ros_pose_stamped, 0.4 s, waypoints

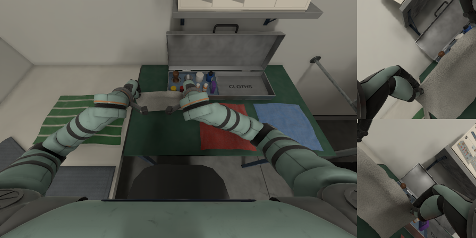R 462 -34 145, 35 0 -94, 94 0 35, 0, tips 12 37 102, 14 48 104, 4 48 104. L 462 168 145, 35 0 -94, -94 1 -35, 0, tips 14 -37 103, 14 -47 105, 3 -46 104. Base. Head 0 54. Camera 132 1 542, 47 0 -88, 0 -100 0
right_pose: {position: {x: 0.4619, y: -0.0336, z: 0.1450}, orientation: {x: 0.697, y: 0.695, z: 0.125, w: 0.127}}
right_gripper: {position: 0.0000}
right_thumb: {thumb_x: 0.0119, thumb_y: 0.0368, thumb_z: 0.1024}
right_index: {index_x: 0.0138, index_y: 0.0482, index_z: 0.1043}
right_middle: {middle_x: 0.0038, middle_y: 0.0485, middle_z: 0.1044}
left_pose: {position: {x: 0.4616, y: 0.1682, z: 0.1446}, orientation: {x: -0.694, y: 0.698, z: -0.125, w: 0.127}}
left_gripper: {position: 0.0000}
left_thumb: {thumb_x: 0.0139, thumb_y: -0.0368, thumb_z: 0.1027}
left_index: {index_x: 0.0138, index_y: -0.0474, index_z: 0.1046}
left_middle: {middle_x: 0.0032, middle_y: -0.0461, middle_z: 0.1044}
base: {forward: 0.0000, left: 0.0000, turn_left: 0.000}
head: {pan: 0.001, tilt: 0.950}

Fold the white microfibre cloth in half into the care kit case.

right_pose: {position: {x: 0.4827, y: -0.0340, z: 0.1677}, orientation: {x: 0.695, y: 0.693, z: 0.139, w: 0.136}}
right_thumb: {thumb_x: 0.0159, thumb_y: 0.0562, thumb_z: 0.0927}
right_index: {index_x: 0.0162, index_y: 0.0329, index_z: 0.0976}
right_middle: {middle_x: 0.0041, middle_y: 0.0422, middle_z: 0.1012}
left_pose: {position: {x: 0.4825, y: 0.1683, z: 0.1670}, orientation: {x: -0.692, y: 0.695, z: -0.138, w: 0.140}}
left_thumb: {thumb_x: 0.0156, thumb_y: -0.0571, thumb_z: 0.0923}
left_index: {index_x: 0.0168, index_y: -0.0314, index_z: 0.0974}
left_middle: {middle_x: 0.0040, middle_y: -0.0397, middle_z: 0.1010}
base: {forward: 0.0000, left: 0.0001, turn_left: 0.000}
